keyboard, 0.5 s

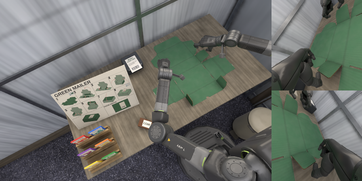R 338 954 681, -5 97 24, -93 -13 34, 30, tips 13 15 107, 16 78 107, 6 44 74, -10 40 66, -21 39 59. L 73 954 543, -17 97 18, -25 14 -96, 30, tips 13 -16 107, 16 -78 107, 6 -44 74, -10 -40 66, -22 -39 59. Base. Camera 1008, -11 92 39, 99 11 0

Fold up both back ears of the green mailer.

R> d31 f16 w28 k10 q1 j4 x2 thumb -1 -1 0 L> a41 f15 s9 k2 e2 l10 x1 thumb -1 0 0
